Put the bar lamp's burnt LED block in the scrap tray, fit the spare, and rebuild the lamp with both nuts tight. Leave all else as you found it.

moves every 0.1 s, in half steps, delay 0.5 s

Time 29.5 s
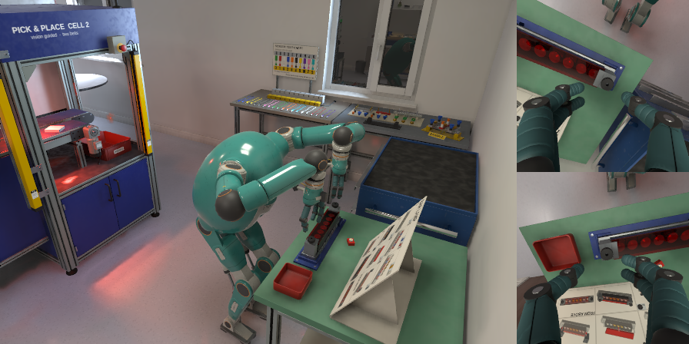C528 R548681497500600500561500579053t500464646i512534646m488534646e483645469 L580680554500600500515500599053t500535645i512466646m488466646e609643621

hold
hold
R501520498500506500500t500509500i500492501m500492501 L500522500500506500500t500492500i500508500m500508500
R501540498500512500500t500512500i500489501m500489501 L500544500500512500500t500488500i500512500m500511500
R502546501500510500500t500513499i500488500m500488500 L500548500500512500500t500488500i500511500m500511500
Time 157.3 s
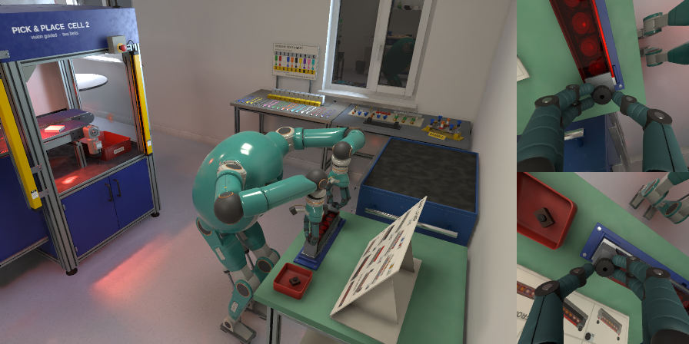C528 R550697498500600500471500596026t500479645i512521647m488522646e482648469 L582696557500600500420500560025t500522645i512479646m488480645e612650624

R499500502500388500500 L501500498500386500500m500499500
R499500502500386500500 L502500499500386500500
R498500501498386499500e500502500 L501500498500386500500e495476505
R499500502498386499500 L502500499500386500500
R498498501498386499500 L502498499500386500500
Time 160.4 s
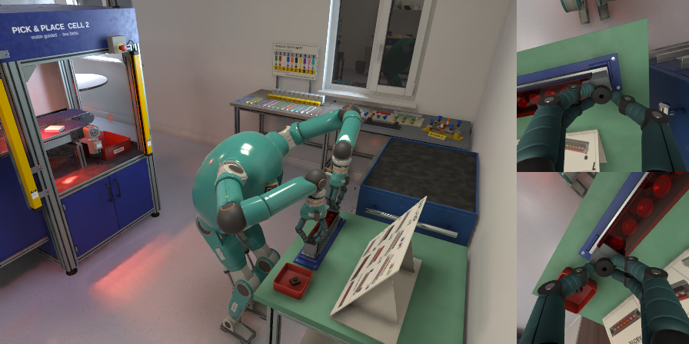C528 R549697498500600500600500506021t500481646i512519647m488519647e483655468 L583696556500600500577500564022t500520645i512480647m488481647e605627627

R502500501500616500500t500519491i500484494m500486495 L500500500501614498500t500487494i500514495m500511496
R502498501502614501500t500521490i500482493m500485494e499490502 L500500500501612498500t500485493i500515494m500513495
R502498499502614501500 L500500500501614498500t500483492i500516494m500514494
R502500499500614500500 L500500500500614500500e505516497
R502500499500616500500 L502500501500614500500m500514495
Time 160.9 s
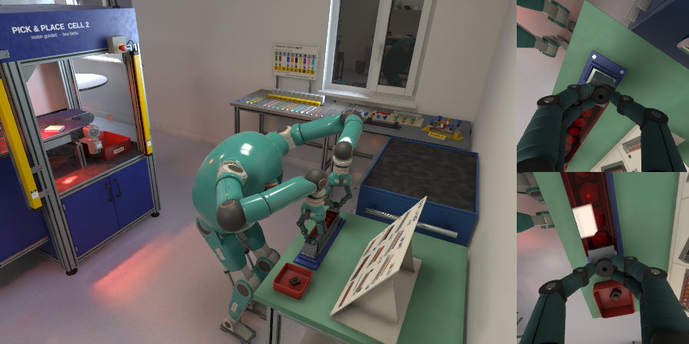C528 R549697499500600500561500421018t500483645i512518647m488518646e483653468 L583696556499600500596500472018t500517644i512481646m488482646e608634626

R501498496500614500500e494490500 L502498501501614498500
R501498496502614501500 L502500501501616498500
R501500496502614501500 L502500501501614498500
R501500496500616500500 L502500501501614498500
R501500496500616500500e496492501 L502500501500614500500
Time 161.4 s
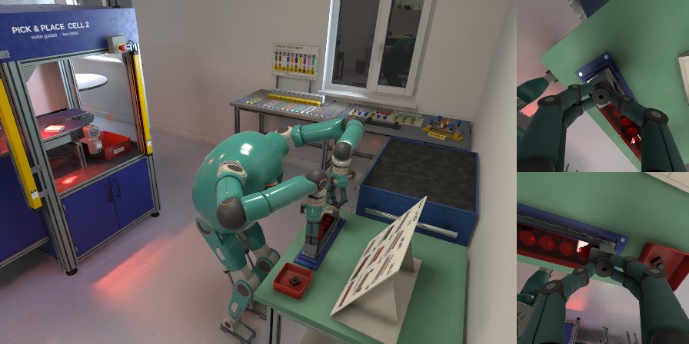C528 R550697499500600500461500408017t500483645i512517646m488517646e483652468 L582696555499600500523500403018t500517644i512482646m488483645e610639625

R499500496502614501500 L502500501500614500500
R499498496502614501500 L502498501501614498500
R499498496500614500500 L502498501501614498500e502512499
R499498496500614500500 L502500501500614500500
R499500498501614498500 L502500501500614500500
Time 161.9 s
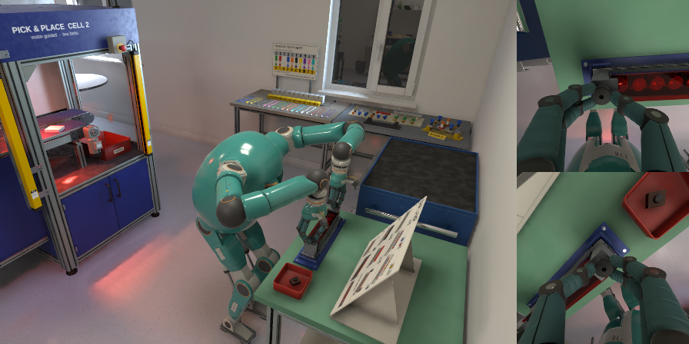C528 R550697498500600500401500490017t500483645i512517646m488517646e483650468 L582696556500600500426500433018t500518644i512482646m488484646e611645625

R497500497502616499500e493486504 L502498501500614500500
R497498497502616501500 L502498501500616500500
R499498498502614501500 L502500501500614500500e501512496
R498498499500614500500 L502500501501614498500
R498498499500614500500 L502498501501614498500
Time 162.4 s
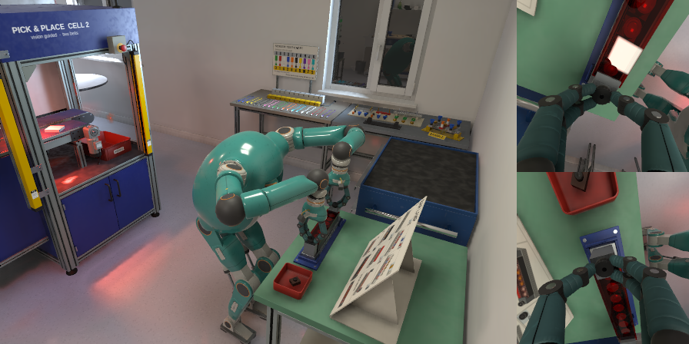C528 R550697498500600500442500582017t500483645i512517646m488517646e482648469 L582696557500600500405500532018t500518644i512483646m488484645e612649624

R498500499502606501500 L502498501500608500500
R498498499500568500500 L502500501500568500500
L500500500500524500500
R501498498500504500500
hold
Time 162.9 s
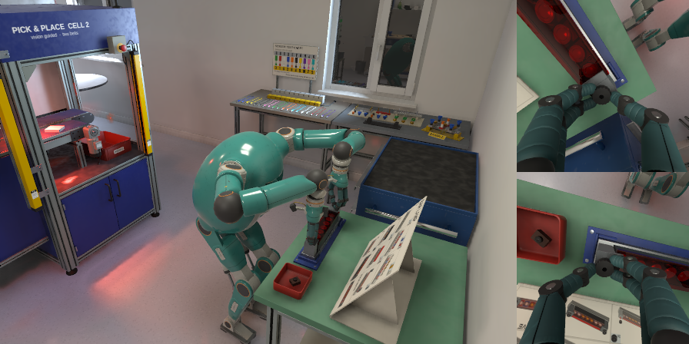C528 R550698498500600500544500590017t500483645i512517646m488517646e481646469 L582696557500600500482500598018t500518644i512482646m488484646e613653623

Rt500516493i500487495m500489496 Lt500488496i500510497m500508497
R500498500500494500500t500506498i500495499m500496499 L500498500500494500500t500496499i500504499m500503499
R500498500500484500500t500499500i500501500m500501500 L500498500500486500500t500501500i500499500m500499500
R501500498498466499500t500498500i500502500m500502500 L500500500500466500500t500502500i500498500m500498500e499486504
R501500498498444499500t500497500i500503500m500503500 L500500500500446500500t500502500i500498500m500498500
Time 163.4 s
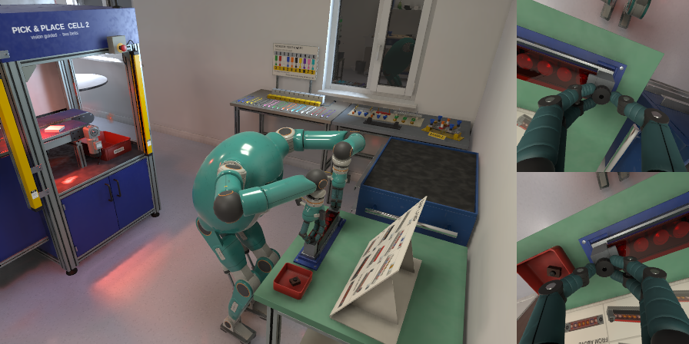C528 R549698498500600500576500565017t500483645i512517646m488517646e481646469 L583696557500600500523500597018t500518644i512482646m488484646e613655623

R500500500500418500500t500497500m500503500 L500500500500420500500
R502502501500398500500e504500501 L498500499500398500500
R502500501498388499500 L498500499500388500500
R502498501498386499500t500499500 L498500499500384500500
R502500501498386499500t500499500 L499500498498386499500
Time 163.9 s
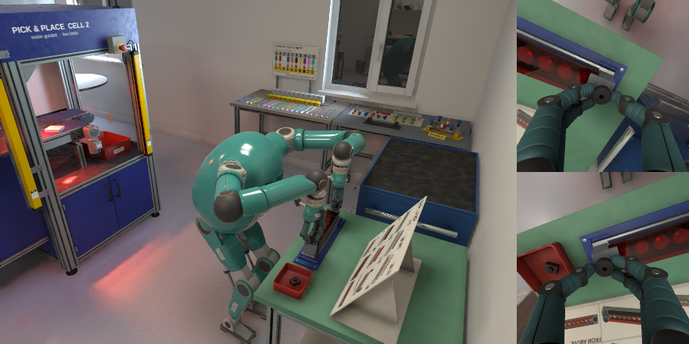C528 R550697497500600500563500578023t500481645i512521647m488519646e481646469 L583696557500600500505500600022t500520645i512480647m488481646e613653624

R502500501498384499500t500499500 L499500498498386499500e497480503
R502500501500386500500t500499500 L499500498499386502500
R501500502499388502500t500499500 L501498498499386502500t500499499
R501502502498386499500e504500501 L501500498500386500500
R501500502498386499500m500501500 L501500498500386500500e495478503
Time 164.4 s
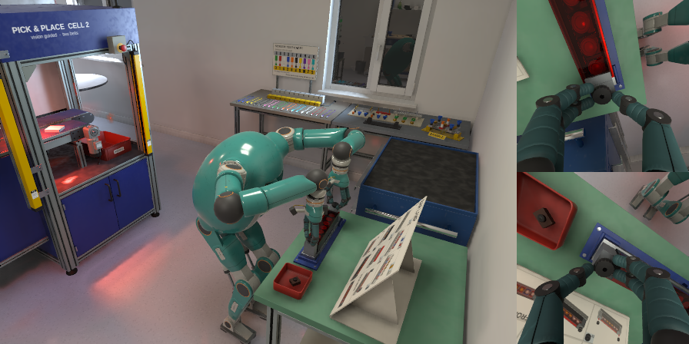C528 R550697498500600500471500596027t500478645i512522647m488522646e482648469 L582696557500600500420500560024t500521645i512479647m488480646e612650624

R499498502498386499500 L501500498498386499500
R499500502498386499500 L502500499498386499500
R499502502500386500500 L502500499500386500500
R498500501500386500500 L502498499500386500500e493476502
R498500501498386499500 L502500499499386502500
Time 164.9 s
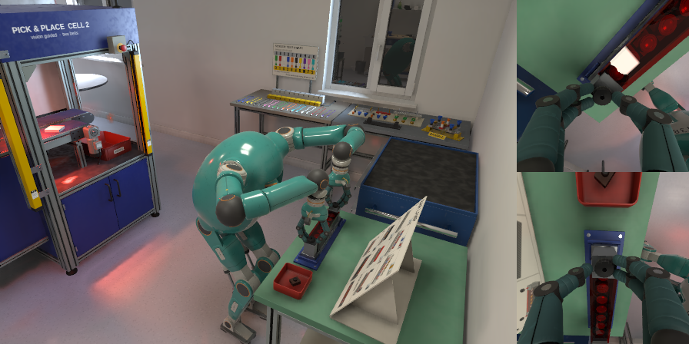C528 R551698498500600500402500521028t500477645i512522647m488522646e483649469 L582696556500600501408500460024t500521644i512479647m488480646e611645624

R498500501498386499500 L502500501499386502500
R499500502498386499500e498500499 L502500501500386500500m500502499
R498500499498386499500 L500500500500386500500
R496500499498386499500 L502498501500386500500e491474504
R498500499499386502500 L502500501500386500500m500502499
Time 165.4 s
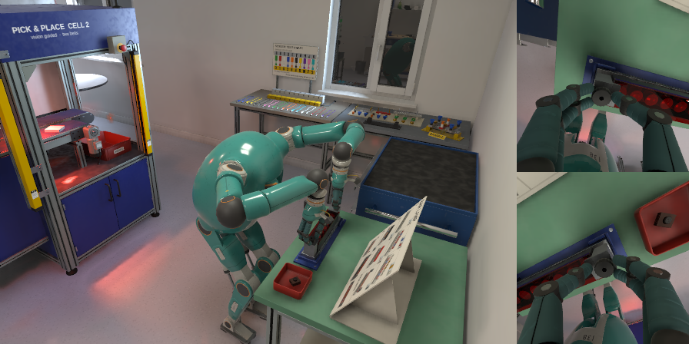C528 R550698498500600500434500425029t500476645i512522647m488523646e483651468 L582696556500600500491500400024t500521644i512479647m488479646e610640625

R498500499499386502500 L502500501498386499500
R499500498498386499500 L501500502498386499500m500503499
R499500498498386499500e496502499 L499500502499386502500e489474503
R499500498500386500500 L499500502499386502500i500500499m500503500
R501500498500386500500 L501500502500386500500
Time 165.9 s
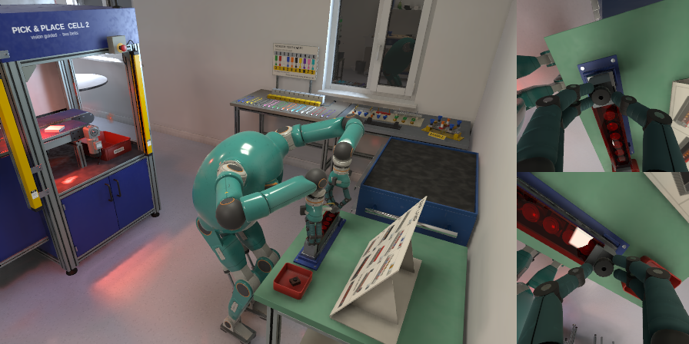C528 R549698499500600500533500406029t500476645i512522647m488523646e483653468 L583696556500600500582500443025t500521644i512479647m488479646e608634626

R501500498498394499500 L499500502500394500500
R500500500498432499500 L500500500500434500500
R500500500 L500500500500474500500
hold
hold
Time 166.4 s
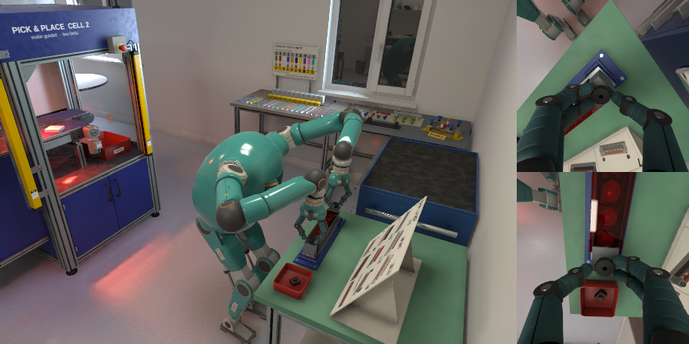C528 R549697498500600500599500483029t500476645i512522647m488523646e483655468 L583696556500600500589500545024t500521644i512479646m488481646e605628627

R500500500500506500500t500504500i500495499m500496500 L500500500500508500500t500499502i500502501m500503501
R500500500500514500500t500505500i500494499 L500500500500516500500i500503501m500499501
R499500502500534500500t500505500i500494500m500496500 L502500501500534500500t500498501i500504501
R499500502502554501500t500505500i500501500m500496500e499490504 L502500501500554500500t500495500i500499500m500498500
R500500500502578501500t500501500i500499500m500500501 L500502500502578501500t500493497i500506498m500506498
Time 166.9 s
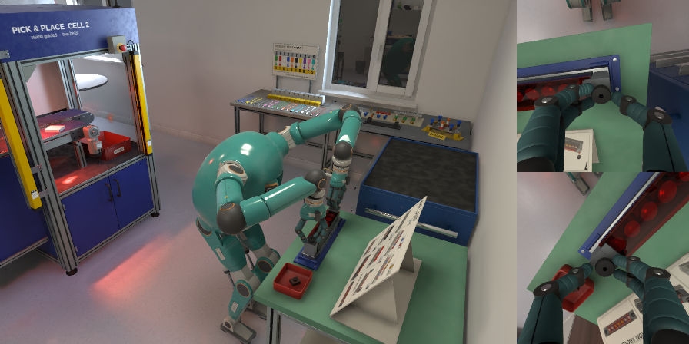C528 R549697498500600500597500524029t500476645i512522647m488523646e483656467 L583696556500600500564500577024t500521644i512479646m488481646e604626627

R500500500500598500500t500513495i500489496m500490497 L500502500502598501500t500481491i500517493m500517494
R502502501500606500500t500523489i500480492m500482493 L501500498500606500500t500471483i500527488m500527488e509518498
R502500501502608501500t500527486i500477490m500479491 L500500500501608498500t500469482i500529488m500527488
R500500500502608501500t500529484i500476490m500479491 L499500502501606498500i500529487
R502500501500608500500t500531482i500474488m500477489 L501500502501608498500
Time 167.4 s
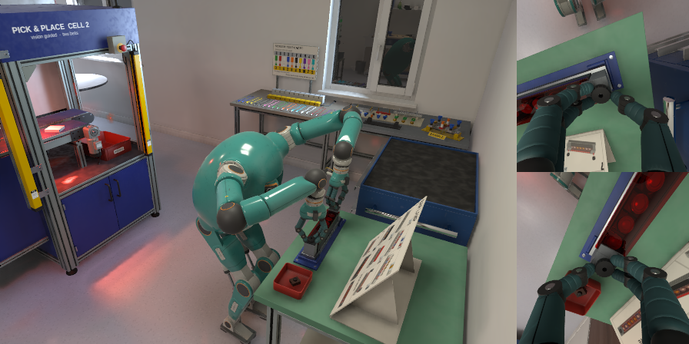C528 R549697498500600500600500492021t500481646i512519647m488520647e483654468 L583696556500600500585500552022t500518646i512478647m488480647e606629627

R502498501500608500500e498490501 L501500502501608498500
R502498499500608500500m500477489 L501500502501608498500
R502500499502608501500t500532481i500474488 L503500503502606499500
R502500499502608501500 L503500503501608498500e506514502
R501498496500608500500 L504500501501608498500
